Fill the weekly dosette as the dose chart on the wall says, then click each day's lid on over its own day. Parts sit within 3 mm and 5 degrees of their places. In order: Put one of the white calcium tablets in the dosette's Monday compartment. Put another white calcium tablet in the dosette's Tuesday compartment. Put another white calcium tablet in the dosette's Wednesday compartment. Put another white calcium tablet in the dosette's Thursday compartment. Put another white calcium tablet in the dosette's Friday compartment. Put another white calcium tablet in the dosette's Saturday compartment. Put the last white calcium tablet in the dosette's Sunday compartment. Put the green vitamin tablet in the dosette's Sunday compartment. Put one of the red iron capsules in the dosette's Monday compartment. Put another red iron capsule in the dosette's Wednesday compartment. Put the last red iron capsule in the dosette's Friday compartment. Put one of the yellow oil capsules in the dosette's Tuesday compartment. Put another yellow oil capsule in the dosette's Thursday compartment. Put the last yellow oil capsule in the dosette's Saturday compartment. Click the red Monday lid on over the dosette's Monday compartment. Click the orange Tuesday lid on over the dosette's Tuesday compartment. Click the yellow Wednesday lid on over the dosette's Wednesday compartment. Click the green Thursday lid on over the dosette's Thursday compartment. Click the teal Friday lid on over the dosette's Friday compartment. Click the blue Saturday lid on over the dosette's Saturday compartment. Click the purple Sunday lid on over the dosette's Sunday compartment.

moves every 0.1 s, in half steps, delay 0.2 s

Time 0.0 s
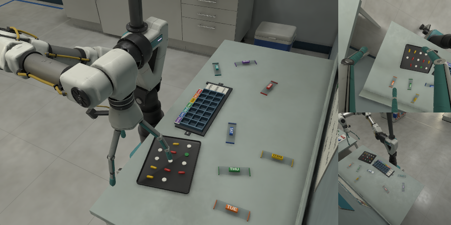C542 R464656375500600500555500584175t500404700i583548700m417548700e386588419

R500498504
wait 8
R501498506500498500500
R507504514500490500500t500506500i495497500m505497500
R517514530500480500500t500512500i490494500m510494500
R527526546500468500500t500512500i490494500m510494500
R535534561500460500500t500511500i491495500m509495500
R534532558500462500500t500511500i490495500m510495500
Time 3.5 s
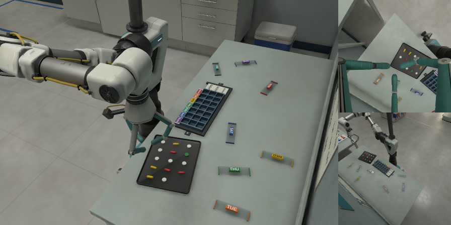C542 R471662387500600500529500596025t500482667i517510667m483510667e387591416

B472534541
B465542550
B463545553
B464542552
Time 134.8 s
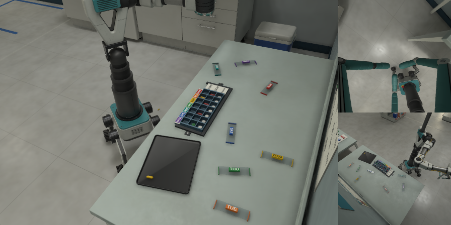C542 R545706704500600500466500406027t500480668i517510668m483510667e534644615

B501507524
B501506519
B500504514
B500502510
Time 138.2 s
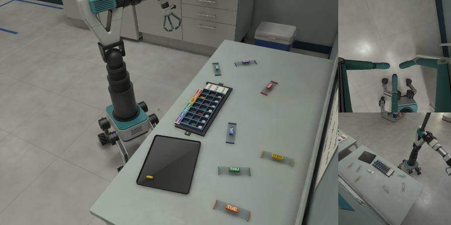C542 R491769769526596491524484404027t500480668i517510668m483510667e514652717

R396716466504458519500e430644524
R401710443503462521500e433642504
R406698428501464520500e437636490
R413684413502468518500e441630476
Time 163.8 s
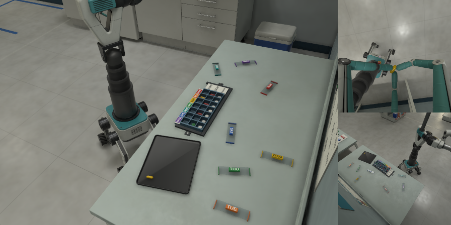C542 R393710716500600500593500536011t500488667i510506667m489506667e476644747

hold
hold
hold
hold
R499500497
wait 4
Ri499498499m501499499 B500499498
B500498494
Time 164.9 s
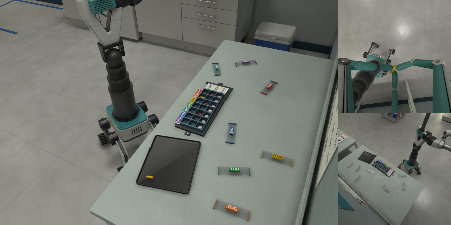C542 R393710716500600499593500536011t500488667i510506667m489506667e476645746

B499497489
B499496485
B499495480
B499493475
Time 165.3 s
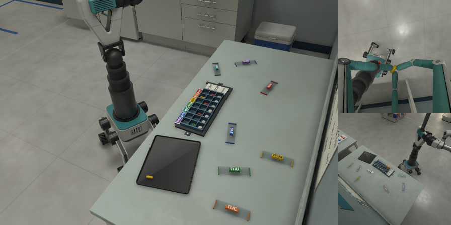C542 R396710717500600499594500534011t500488667i510506667m490506667e479645745

B498492470
B498491466
B497490461
R498498496 B497489457
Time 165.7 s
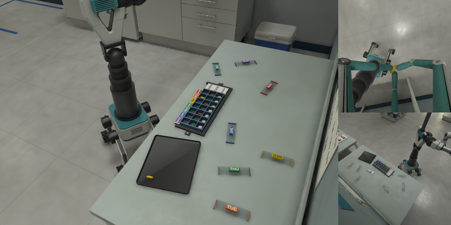C542 R408710718500600499597500525011t500488667i510506667m490506667e494645738

B497488453
B497487449
B496485445
B496484441
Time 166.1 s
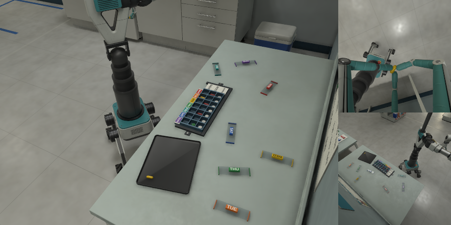C542 R426710717500600499599500512011t500488667i510506667m490506667e513645726

B496484437
B496483434
B495482431
R497496498501500498500 B495481428
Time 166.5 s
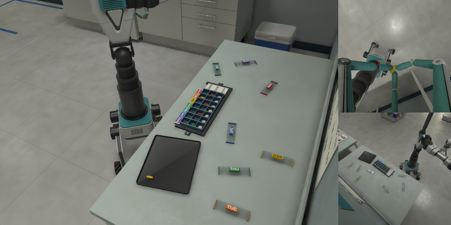C542 R449710713500600499600500494011t500488667i510506667m490506667e537645706

B494481425
B494480423
B494479420
B494478418
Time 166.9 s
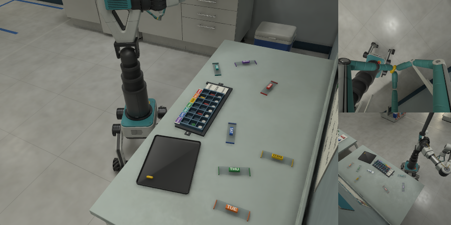C542 R472710704500600500597500475011t500488667i510506667m490506667e555644685

B494478416
B494478414
R497498498 B494478412
B493477411
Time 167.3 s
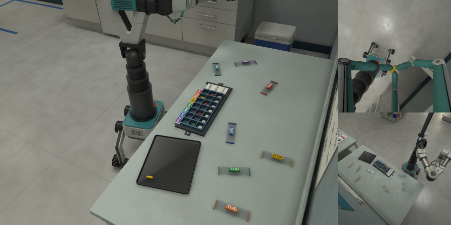C542 R499710687500600500588500453011t500488667i510506667m490506667e574644649

B493477411
B493476410
B494476409
B493476409
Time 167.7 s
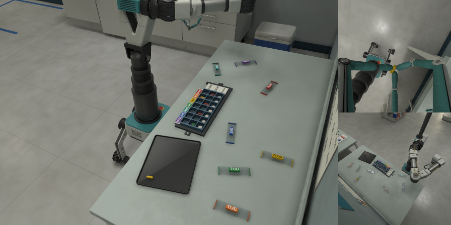C542 R522710661500600500573500432011t500488667i510506667m490506667e585644606

B493477410
B493477410
B494477410
B493477411
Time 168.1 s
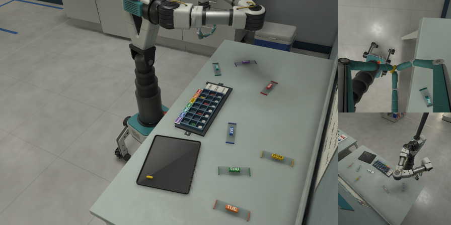C542 R540710626500600500550500413011t500488667i510506667m490506667e583644550

B493477412
B493478413
B494478415
B494478417
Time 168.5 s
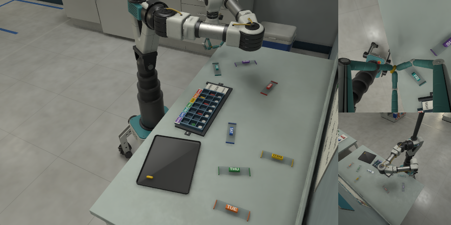C542 R546710592500600500526500403011t500488667i510506667m490506667e568644508

B494479419
B494480421
B495480424
B495481427
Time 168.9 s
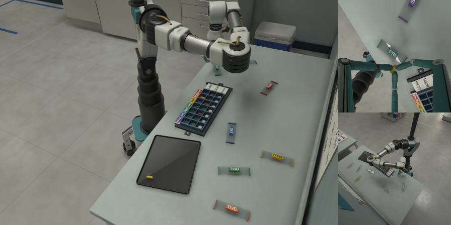C542 R545710565500600500505500400011t500488667i510506667m490506667e551644481

B495482429
B495483432
B496483436
B496484439
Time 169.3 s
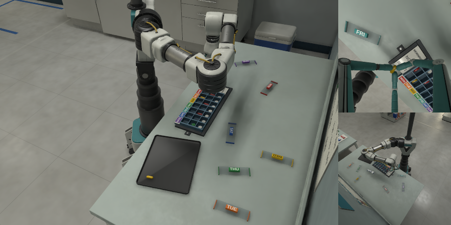C542 R537710537500600500484500401011t500488667i510506667m490506667e526644454

B496485443
B496486447
B497487451
B497488455
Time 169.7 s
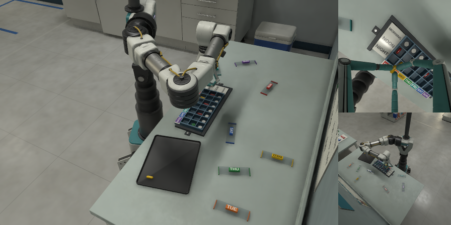C542 R527710517500600500467500406011t500488667i510506667m490506667e500644436

B498490459
B498491464
B498492468
B498492472
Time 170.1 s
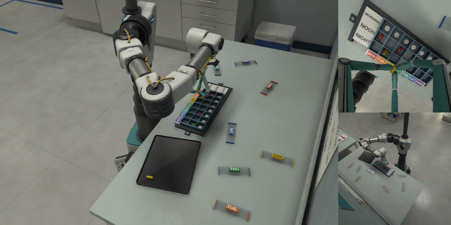C542 R517710503500600500455500411011t500488667i510506667m490506667e480644426

B499494477
B499495482
B499497487
B499498492
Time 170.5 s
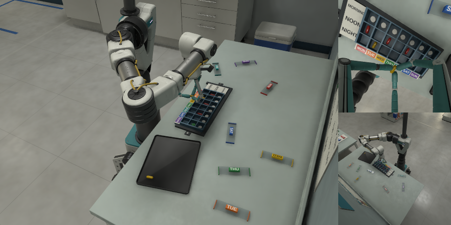C542 R510710495500600500448500415011t500488667i510506667m490506667e464644420

hold
hold
hold
hold
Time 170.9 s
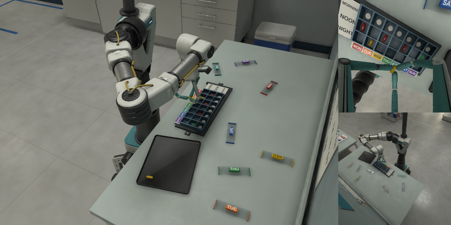C542 R509710493500600500447500415011t500488667i510506667m490506667e462644420

hold
R516510508500496500500
R535520513500492500500
R544532517500490500500
R540538516500490500500
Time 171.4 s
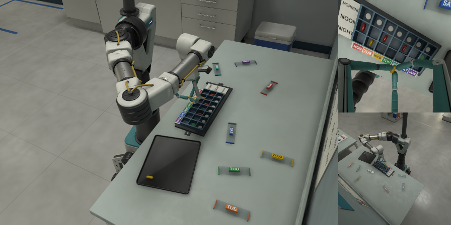C542 R510711494500600500448500415011t500488667i510506667m490506667e464645420

R526536512
R512530508
hold
hold
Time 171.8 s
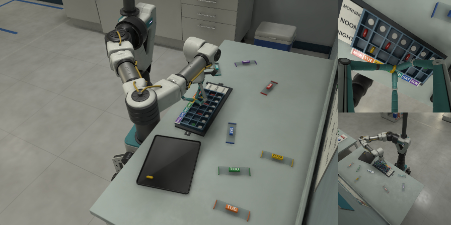C542 R515716495499600500451500413011t500488667i510506667m490506667e468647422

R499502502
hold
hold
hold
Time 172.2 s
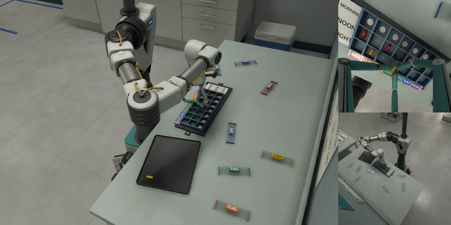C542 R516718496500600500452500412011t500488667i510506667m490506667e468649422

R501510503
R501522503498498499500
R501530503
R498528503
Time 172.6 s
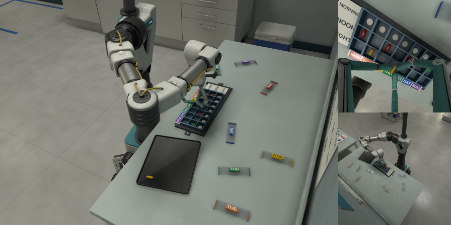C542 R516719495500600500452500412011t500488667i510506667m490506667e468649422

R498518503
Rt500502499
Rt500501500i500499500m500499500
Rt500499500i500500501m499500501
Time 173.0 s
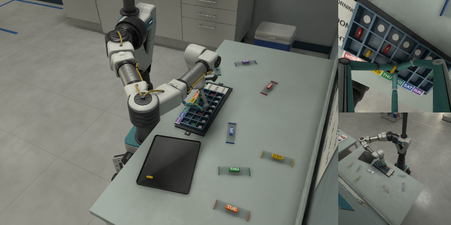C542 R516723496500600499453500412011t500488667i510506666m490506666e468651422

Rt500499500i501501501m498501501
Rt500498500i502501501
Rt500498500i503502501m497502501
Rt500496500i506503501m495503501
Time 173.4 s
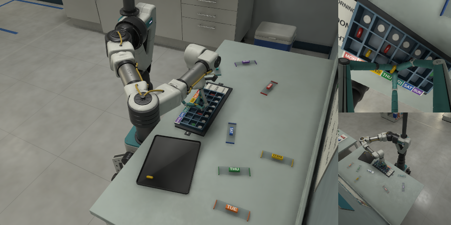C542 R516723496500600499453499412012t500486668i510506666m490507666e468651422

Ri506503501m494503501
Rt500496500i506503501m494503501
Ri504502502m496502502
Rt500494500i505503502m495503502
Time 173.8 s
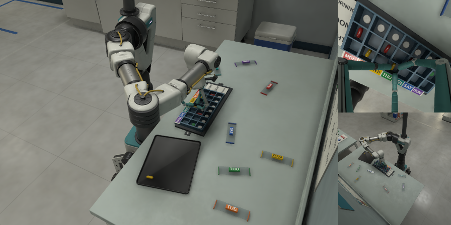C542 R516723495500600499453500412020t500484667i514508666m486509666e468651422

R499490502t500494502i505503503m495503503
R498478499i505503503m495503503
R488464482t500498502i502501502m498501502
R477452459500498500500t500502499i497498498m503498498
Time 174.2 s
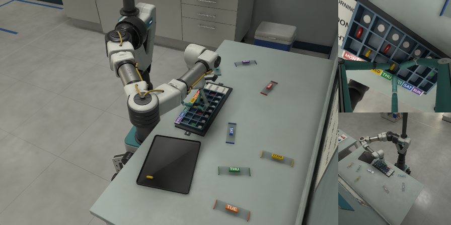C542 R516722495500600499453500412032t500478667i519511668m480512668e468651422

R458452428500494500500t500503498i495497498m504497498
R446460403500492500500t500501500i498499500m502499500
R438474386500492500500t500501500i499499500m501499500
R435486379500492500500t500500501i501501501m500500501
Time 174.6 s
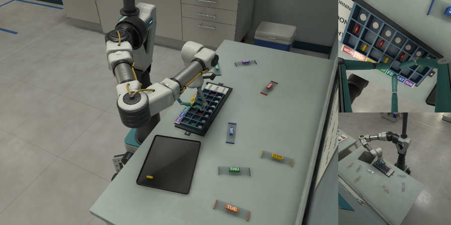C542 R512716488500600500454500411026t500480666i516509667m483510667e461648420

R433494378500492500500
R432498377500492500500
R432498377499492502500
R433496376497492501500
